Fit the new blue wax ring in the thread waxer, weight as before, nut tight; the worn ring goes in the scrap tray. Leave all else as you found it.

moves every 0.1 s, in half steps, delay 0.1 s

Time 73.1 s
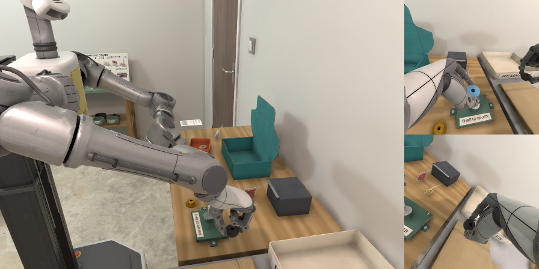C525 R517621373500600501598500521014t515530634i517572635m507549568r489546560e428526328 L503627419517575436403500475019t515474634i516426635m507452568r489454560e454597532

Rt499514497 L503524480t500487497
Rt499513496 L500522490t500487497
Rt499513496 L499520496500502498500t500487497
Rt499513496 L498522500t500487497
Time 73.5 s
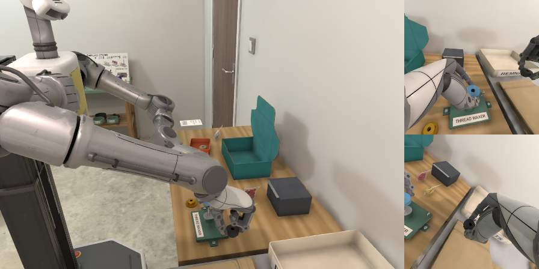C525 R517621373500600501598500521014t515530634i517572635m507549568r489546560e428526328 L504632416517575436403501475019t515474634i516426635m507452568r489454560e453599529

Rt499513496 L498524502t500487497
Rt499513496 L498532502t500487497
Rt499513497 L498538502t500487497e497506495
Rt499513497 L496536501t500487497e503494496
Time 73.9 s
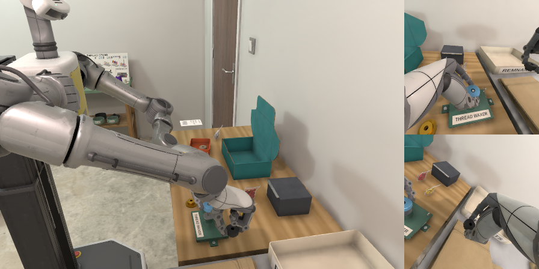C525 R517621373500600501598500521014t515530634i517572635m507549568r489546560e428526328 L504639416517575436403501475019t514474634i516426635m507452568r489454560e451602529

Rt499513497 L498528502t500489498i501510498e505490495
Rt499513496 L498516502t500495499i501505499e505494495
Rt499513496 L498506502t500501500i500499500e503498496
Rt499513496 Le501498496
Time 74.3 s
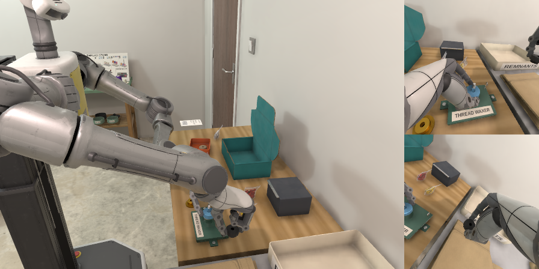C525 R517621373500600501598500521014t515530634i517572635m507549568r489546560e428526328 L504644416517575436403501475020t514475634i516425635m507452568r489454560e452601529

Rt499513497 L498498502t500501500
Rt499513497 Lt500501500i500499500
Rt499513497 Lt500502500i500498500
Rt499514497 Lt499506500i500494500m500500502r500501502
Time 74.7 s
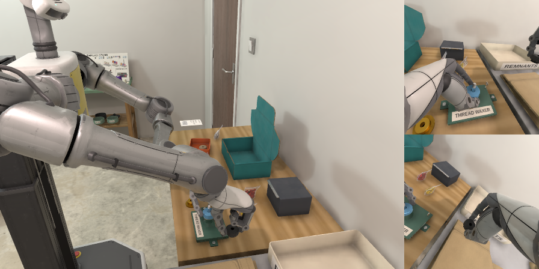C525 R517621373500600501598500521014t515530634i517572635m507549568r489546560e428526328 L504644416517575436403501475023t514477634i516424636m507452568r489454560e452601529

Rt499514496 Lt499505500i500494500m500501506r500501505
Rt499514496 Lm500501506r500501506
Rt499513496 Lm499500507r500501506
Rt499513496 L497492506m499500506r500501505
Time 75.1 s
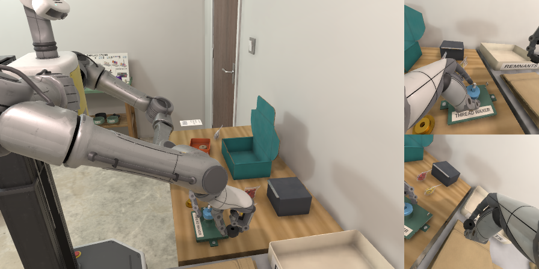C525 R517621373500600501598500521014t515530634i517572635m507549568r489546560e428526328 L504644416517575436403501475030t513481634i516418636m507453574r489455566e452601528

Rt499513497 L494480513m500500506r500501505
Rt499513497 L492466525t500499500i500501500
Rt499513497 L485456540500498500500t500494499i500505499m500500501r500500501e510480538
Rt499513496 L476458551500494500500t500498500i500502500m500500501r500500501e507484544
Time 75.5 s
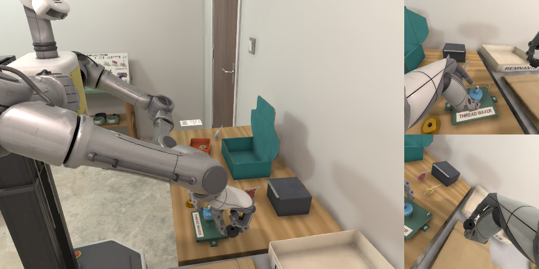C525 R517621373500600501598500521014t515530634i517572635m507549568r489546560e428526328 L502638421517575436403501475028t514480634i516419635m507453580r489456571e453598534

Rt499513496 L465476555500484500500t500497500i500503500r500501500e494504536
Rt499513496 L456498558502474500500t500501500i500498500e482526521
Rt499513497 L450514561502468502500i500499500e475538514
Rt499513497 L445522562502466502500i500499500e472544512
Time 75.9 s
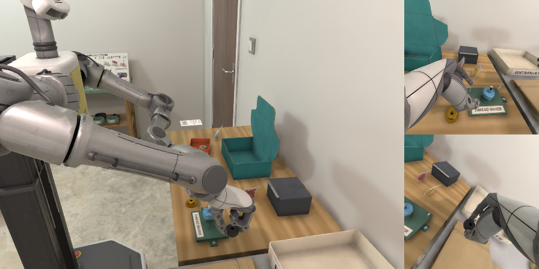C525 R517621373500600501598500521014t515530634i517572635m507549568r489546560e428526328 L494636434527575440409500459026t514479634i516420635m507453580r489457571e450602541

Rt499513497 L445524564502466500500e470546509
Rt500513497 L447524562504468501500e469544505
Rt500513496 L453522555504470503500e469542503
Rt500513496 L460518544502474500500e464548498
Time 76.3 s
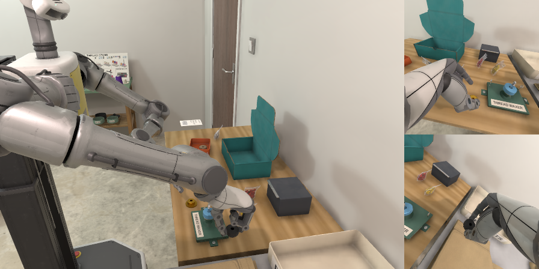C525 R517621373500600501598500521014t515530634i517572635m507549568r489546560e428526328 L484641447540576449421500439027t514479634i516420635m507453580r489457571e443611543

Rt500513496 L471514532502482500500e462546496
Rt500513497 L481508519502490500500e470534495
Rt500513497 L490504511
Rt500513497 L495502503500498500500
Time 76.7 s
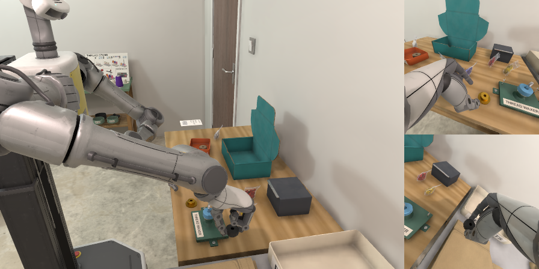C525 R517621373500600501598500521014t515530634i517572635m507549568r489546560e429526328 L480643452544577453426501432027t514479634i516420635m507453580r489457571e437619544

Rt500513497 L498498502
Rt500513497
Rt500513497
Rt500513497
Rt500513497
Rt500513496
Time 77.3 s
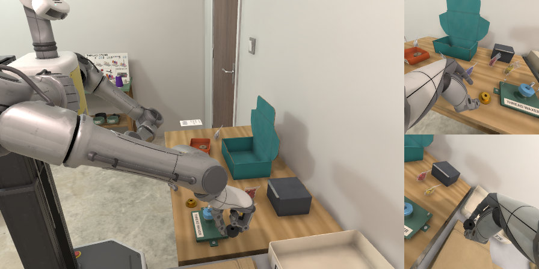C525 R517621373500600501598500521014t515530634i517572635m507549568r489546560e429526328 L480643452544577453427501432027t514479634i516420635m507453580r489457571e437619543

Rt500513496 L500502498
Rt500513496 L505514493
Rt500513497 L512524486500498500500
Rt500513497 L518532479
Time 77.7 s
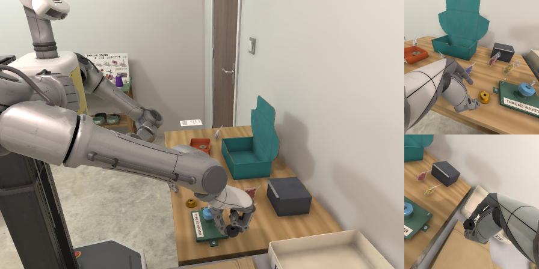C525 R517621373500600501598500521014t515530634i517572635m507549568r489546560e429526328 L482646450544577454427501432027t514479634i516420635m507453580r489457571e437620542

Rt500513497 L520532475e504500474
Rt500513497 L520528477e506498475
Rt500513497 L518522479t500498500i500502500e504498476
Rt500513497 L513514484500500500500t501495500i500505500
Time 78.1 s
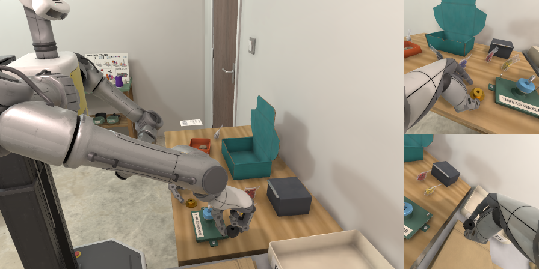C525 R517621373500600501598500521014t515530634i517572635m507549568r489546560e428526328 L487653445544577454427501431026t514479634i516420635m507453580r489457571e437620536

Rt500513497 L510508487t501492501i500509500
Rt500513497 Lt502490501i500511500
Rt500513497 Lt500499500i500502500
Rt500513496 Lt500495499i500506499m500500499r500499499
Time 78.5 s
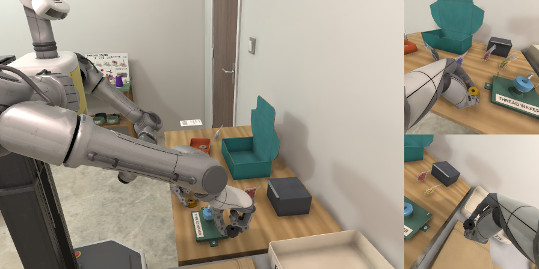C525 R517621373500600501598500521014t515530634i517572635m507549568r489546560e429526328 L488654443544577454427501431013t515471635i516429636m507453580r489457571e437620535

Rt500513496 Lt501490497i502510497m500500496r500500497
Rt500513496 Lt501485496i502515496
Rt500513497 Lt501486496m500500496r500500497
Rt500513497 L498492502t501490498i501510498m500500497r500500497
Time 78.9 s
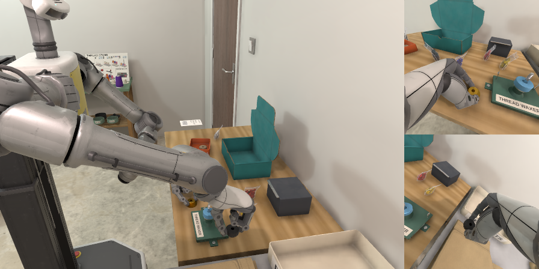C525 R517621373500600501598500521014t515530634i517572635m507549568r489546560e429526328 L488654443544577454427501431011t515469634i517431635m507453576r489457568e437620535

Rt501513497 L498476502t501492498i501508498m500500497r500500497
Rt501513497 L498460500t500492498m500500497r500499497
Rt501513497 L501448494500502500500t501491498m500500497r500499497e519480495
Rt501513497 L508444487500508500500t501490498i501510497m500500497r500499497e527470496
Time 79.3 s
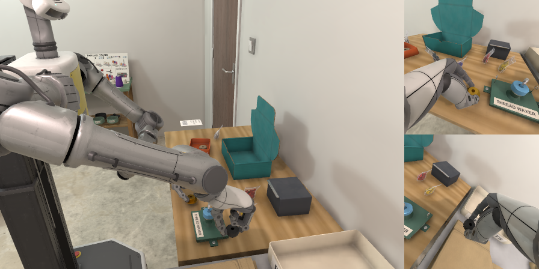C525 R517621373500600501598500521014t515530634i517572635m507549568r489546560e429526328 L489647442544577454427500432011t515469634i517431635m507453573r489456564e439618534

Rt501513497 L518444479500518500500t501488497i501511497m500500497r500499497e532464501
Rt501513497 L523446471500528500500t501487496i502512496m500500497e533458507
Rt501513497 L528444466500532500500t501487496m500499497r500499498e535452508
Rt501513497 L528444464500534500500t501487497r500498499e536448506
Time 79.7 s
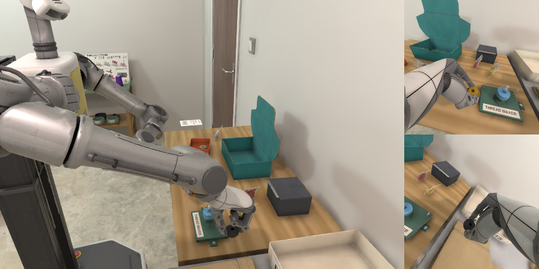C525 R517621373500600501598500521014t515530634i517572635m507549568r489546560e428526328 L493636436535577447416500446011t515469634i517431635m507452569r489455561e446609535

Rt501513497 L530444462498534500500t501487497e534448505
Rt501513497 L528446462498532500500t501487497e530450503
Rt501513497 L526452468498528500500t501487497e526454500
Rt501513496 L521460473498524500500t501487497
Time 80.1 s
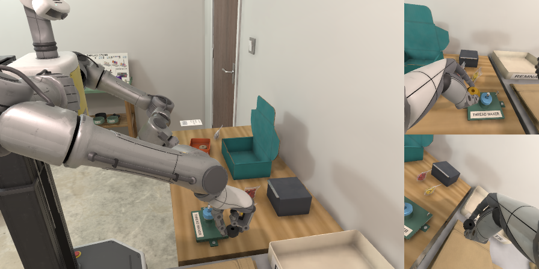C525 R517621373500600501598500521014t515530634i517572635m507549568r489546560e428526328 L499625427521577440406500466011t515469634i517432635m507452568r489453560e453598536

Rt501513496 L515470482500516498500t501487497
Rt501513497 L508480491500510498500t501487496
Lt501487496
Lt501487496
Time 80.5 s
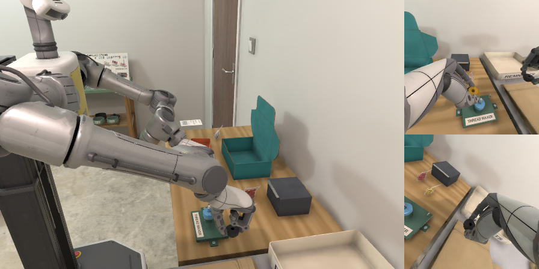C525 R517621373500600501598500521014t515530634i517572635m507549568r489546560e428526328 L502621425516577439403501475011t515469634i517431635m507452568r489453560e455594536

L498498502t501487497
Lt501488497
hold
hold
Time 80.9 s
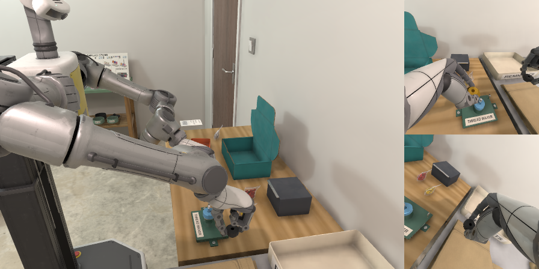C525 R517621373500600501598500521014t515530634i517572635m507549568r489546560e428526328 L502621425516577439403501475011t515469634i517431635m507452568r489453560e455595536

L500510488
L504522476
L505528468
L503528468e496508465
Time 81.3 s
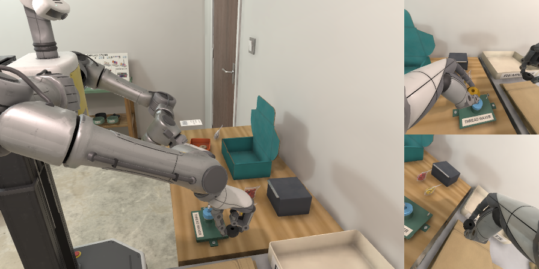C525 R517621373500600501598500521014t515530634i517572635m507549568r489546560e428526328 L503625420516577439403500475011t515469634i517431635m507452568r489453560e454597531

L502526476e498504473
L501522484e503494482
L501522494e506488491
L498520500e505488497
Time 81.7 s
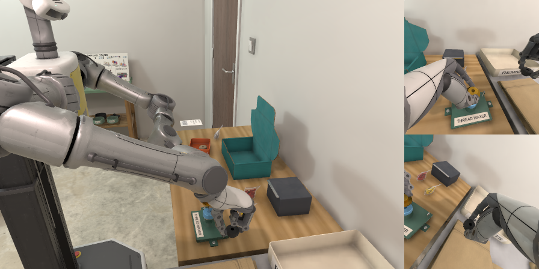C525 R517621373500600501598500521014t515530634i517572635m507549568r489546560e428526328 L504631416516577439403501475011t515469634i517431635m507452568r489453560e454596528

L498524502e500498498
L498528502e503496496
L498528502e505492497
L496524501t501490498i500509498e505490497
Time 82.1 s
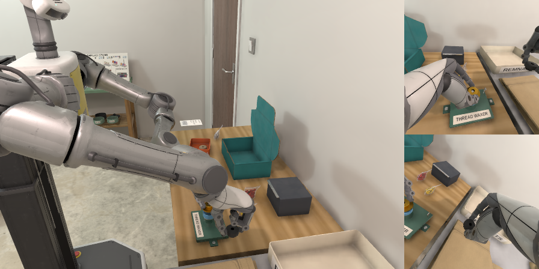C525 R517621373500600501598500521014t515530634i517572635m507549568r489546560e428526328 L504638416517577439403501475011t515469634i517431635m507452568r489453560e455595528

L498514502t500497499i500503499
L498504502t500501500i501500500
Li501499500
Lt500501500
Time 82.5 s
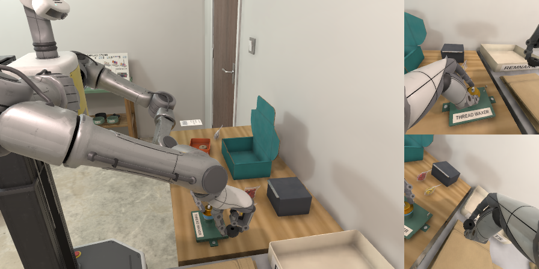C525 R517621373500600501598500521014t515530634i517572635m507549568r489546560e428526328 L504640416517577439403501475013t515470634i518430635m507452568r489453560e455594527

Li500499500
Lt500503500i500497500
Lt499507500i500493500m500501504r500501503
Li499494500m500502507r500503506
Li499495500m500502508r500503507
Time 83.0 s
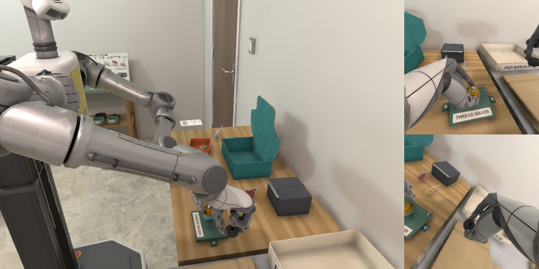C525 R517621373500600501598500521014t515530634i517572635m507549568r489546560e428526328 L504640416516577439403501475020t514475634i518425635m507452570r489454562e455594527

Lt500501500m499500507r500502507
R494498513500496500500 L497488508m499499505
R489500531500488500500 L493474517r500500503
R481502552498480500500 L491458531m500500502
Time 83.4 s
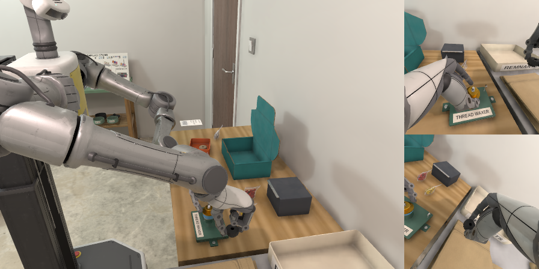C525 R516621374500600501597500523014t515530634i517572635m507549568r489546560e429526328 L503638417516577439403501475024t514477634i517421635m506453578r489457570e455594529

R476504571498472498500 L487448542e512470540
R472506587500466498500 L481448556e511468555
R471508591502464500500 L477454569e503476567
R469508592502464500500 L473464581e495482578
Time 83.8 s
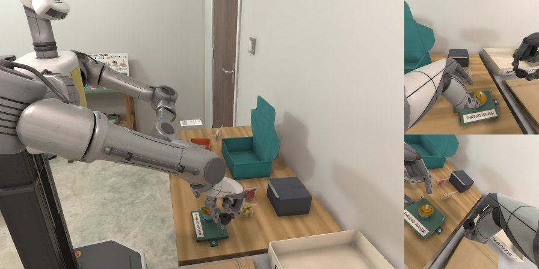C525 R511623390500600500590500543014t515530634i517572635m507549568r489546560e435526331 L500628427517577439403501474024t514477634i517421635m507453580r489456571e457588541

R469506592500464500500 L470472586e490482584
R470506586500468500500 L469476588e486484585
R473506579502470500500 L469476588502502502500e480484586
R478504561502476500500 L470478582e477482579
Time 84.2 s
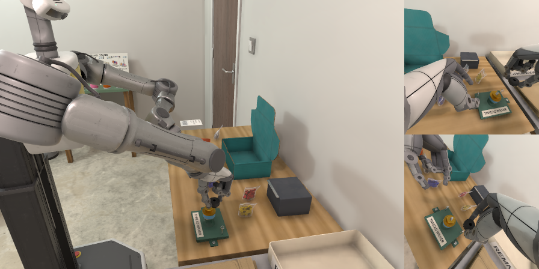C525 R506624408500600500576500565014t515530634i517572635m507549568r489546560e445525335 L495622445517577439403501475024t514477634i517421635m507453580r489456571e454585560

R483502542500484500500 L472480572e477482569
R488502524500492500500 L479484555e481486554
L486488538e486490536
L491494521e493492519
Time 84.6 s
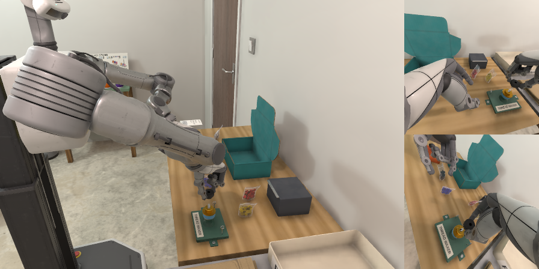C525 R503625416500600500569500572014t515530634i517572635m507549568r489546560e449525337 L490618459516578439403500475024t514477634i517421635m507453580r489456571e450582572

hold
hold
hold
hold
R498510500
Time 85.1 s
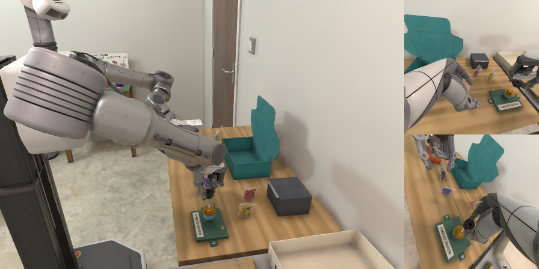C525 R503625416500600500569500572014t515530634i517572635m507549568r489546560e449525337 L489618460516578439403500475024t514477634i517421635m507453580r489456571e449582573

R500524500 L498498502
R500526500
R500520500
R498514500
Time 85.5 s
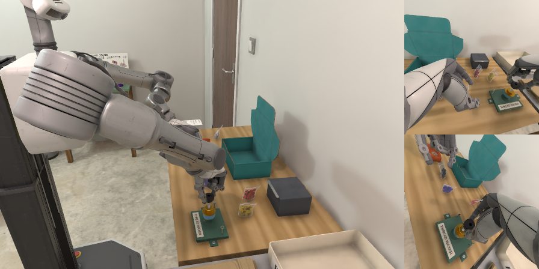C525 R504630415500600500569500572014t515530634i517572635m507549568r489546560e452527339 L489618460515578439403500475024t514477634i517421635m507453580r489456571e449581573

R496512501
R495512503
R497512504
R498506502
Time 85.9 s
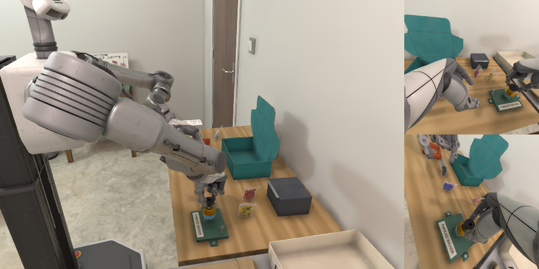C525 R504633415500600500569500572014t515530634i517572635m507549568r489546560e454528340 L489618460516578439403500475024t514477634i517421635m507453580r489456571e449581573

hold
hold
hold
L498498502
R496500501500502500500t503517495i501484495
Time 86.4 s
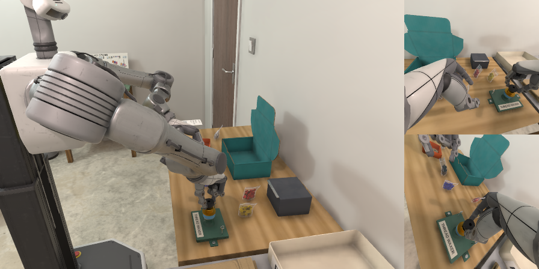C525 R504634415500600500569500572014t515530634i517572635m507549568r489546560e454528340 L489618460516578439403500475024t514477634i517421635m507453580r489456571e449581573

R493500503500516502500t505525491i503475491m500500501
R496500501500532500500t505527491i504474490
R498500502498540500500t505527491i505472490
R498498502498542500500
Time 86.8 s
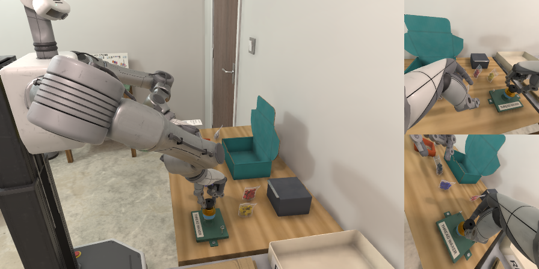C525 R504634415500600501579500561013t515531634i517572635m507549568r489546560e454529339 L489618460515578439403500475024t514477634i517421635m507453580r489456571e449581573

R498498502500542500500m500500499
R498500502500560500500
R498500502498590500500
R498498502498608500500e580530558
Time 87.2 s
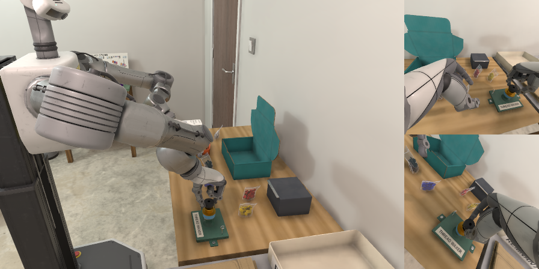C525 R504634415499600501597501525013t515531634i518571635m507549568r489546560e460533342 L489618460516578439403500475024t514477634i517421635m507453580r489456571e449581573

R499498504498614500500
R499500504496614499500
R498500502496614499500t505527491i502476491
R498498502498614500500t506526492i502478492
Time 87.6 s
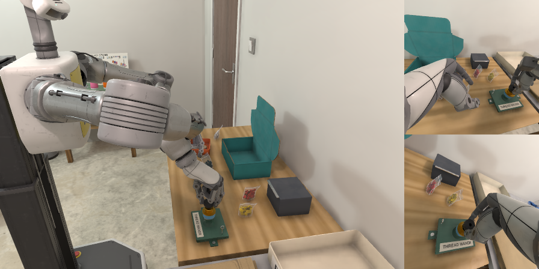C525 R504634415500600501583501445013t515530634i518570635m507549568r489546560e477541356 L489618460516578439403500475024t514477634i517421635m507453580r489456571e449581573

R500500502498614502500t505525492i502479492
R498500502498612502500t505524493i503480494e541538557
R498498502498612502500t505522493i503481494e532516550
R498498502498614502500t505522493i503482494e524502538
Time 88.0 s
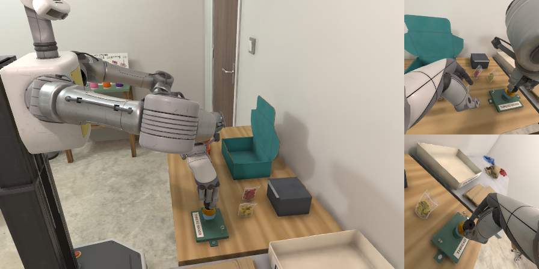C525 R504634415501600501516501401014t515530634i516571635m507549567r489546560e485548367 L489618460516578439403500475024t514477634i517421635m507453580r489456571e449582573

R500498500500614502500t505520495i503483495
R500500500500614502500t502509498i501491498
R498500500500612500500t500499500i500499500
R500498500500556500500i499500500
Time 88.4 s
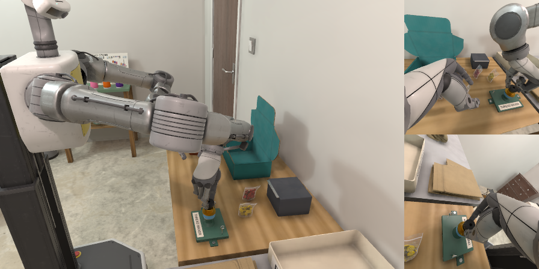C525 R504634415500600500437500422014t515529634i516572635m507549567r489546560e485552368 L489618460516578439403500475024t514477634i517421635m507453580r489456571e449581573

R500500500502468500500t500499500i500500499
R497498504502408500500i500501500
R495496503500388500500t500499500e508470515
R496496501498386500500t499496500i500504500
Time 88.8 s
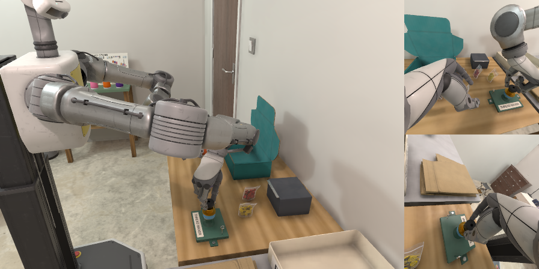C525 R504634415500600501461501408018t515527634i516574635m507549567r489546560e486549369 L489618460515578439403500475024t514477634i517421635m507453580r489456571e449581573

R498496502498388500500
R498498500500388498500i500502500m500499502r500499502
R496498499500388498500t500499500m500499506r500499505
R496496501500388500500t500501500m500498508r500497507e463462455
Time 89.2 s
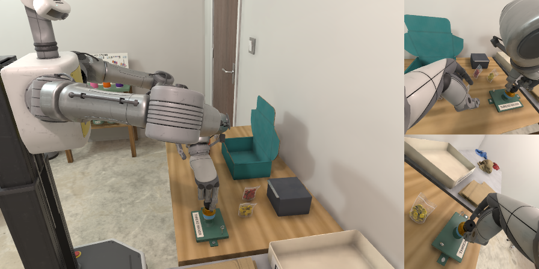C525 R504635415500600501543501410022t514524634i516577635m507548569r489546561e482542364 L489618460515578439403500475024t514477634i517421635m507453580r489456571e449581573

R496496501500388500500m500499508r500498507
R498498502500388498500m500500503r500499506
R496498499502388498500m500500502
R496498499502388500500m500500502r500500502e416462428
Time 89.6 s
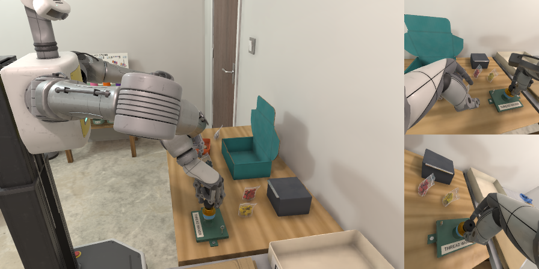C525 R504635416500600500596500471021t514525634i516576635m507547576r489543570e469534349 L489618460515578439403500475024t514477634i517421635m507453580r489456571e449582573

R496498499502388500500t500501500m499500504r500500501
R498496502502406500500t501505500i500496500
R498496500504434499500t501506500i500495500
R500496500504450501500t501505500i500495500m500501501
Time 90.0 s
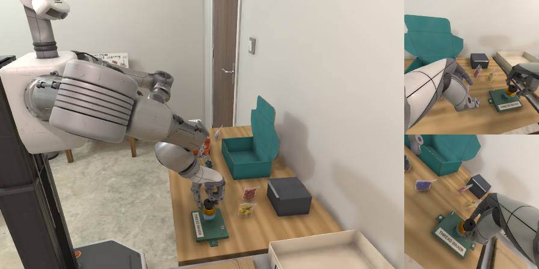C525 R503634415500600498590501543017t515527634i516575636m506546580r489544571e457529341 L489618460516578439403500475024t514477634i517421635m507453580r489456571e449581573

R498498500504456501500t500503499m500501500
R496498501504456501500t501513496i502486496m500501498r500500498e513470520
R498498502502480500500t502523493i504476492m500500496r500500497
R504498501502516500500t502525491i505470489r500500497
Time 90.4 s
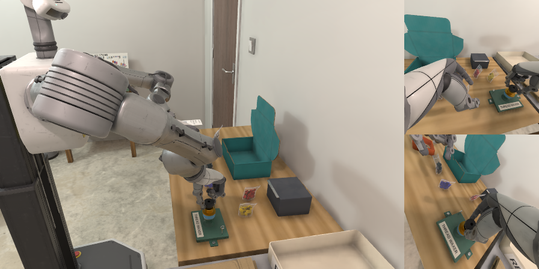C525 R503634415500600500571500570013t515531634i516574636m507547579r489544570e457524342 L489618460516578439403500475024t514477634i517421635m507453580r489456571e449581573

R500498500502540500500t502526491i504473490m500500497r500500497
R500496500500546500500t502527490i504473490m500500497r500500497
R502496500500548500500t502526491m500500497r500500497e507526497
R500496500498564500500t502526491m500500497r500501497
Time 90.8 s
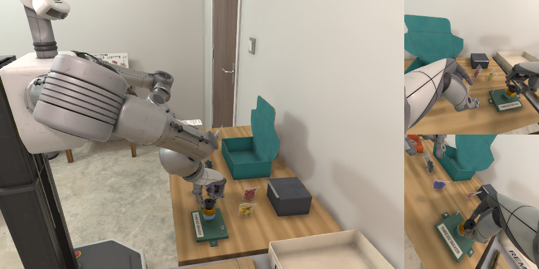C525 R503635416499600500587500549012t515531634i516572635m507547574r489544566e456530340 L489618460516578439403500475024t514477634i517421635m507453580r489456571e449581573

R500496500498590500500t502527490m500500497r500501497
R500498500498608498500t503527490m500500497r500501497
R500496500498614498500t502527491m500500497r500501497e588532569
R500496500498614500500t502527491i503475491m500501497
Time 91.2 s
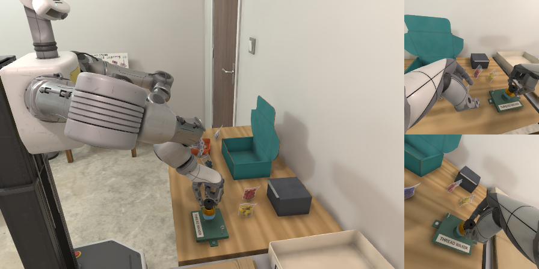C525 R504635416500600501599501484012t515530634i517571635m507547571r489545562e469537349 L489618461516578439403500475024t514477634i517421635m507453580r489456571e449581573

R500498500498612502500t502527491r500501498e578534582
R498498500498612502500t502526491i503477492r500501499e566530578
R496496497496614501500t502524492i503479493m500501499
R496496499496614501500t502522493i503481494
